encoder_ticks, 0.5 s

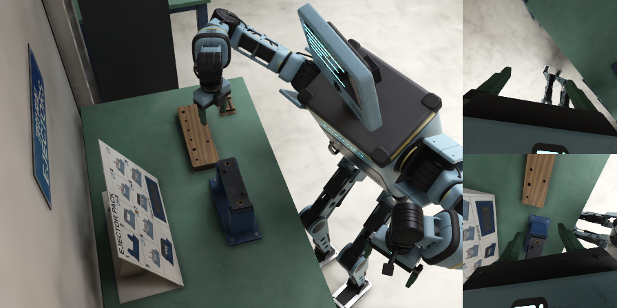R joints 158 66 -101 115 115 -105 139, 406 -330 269, 0 1 -100, -100 -5 0, 70. L joints 147 72 -84 115 -67 115 -122, 387 372 278, -1 0 -100, 17 -99 0, 110. Torso joints 375. Base. Camera 1078 646 1510, -38 -51 -77, -79 62 -1
3847,2795,898,3358,3358,855,3625,70,3717,2866,1087,3355,1284,3354,662,110,375,0,0,2048

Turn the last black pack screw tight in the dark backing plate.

3850,2852,940,3351,3353,783,3566,70,3718,2865,1087,3355,1285,3355,662,110,374,0,0,2048
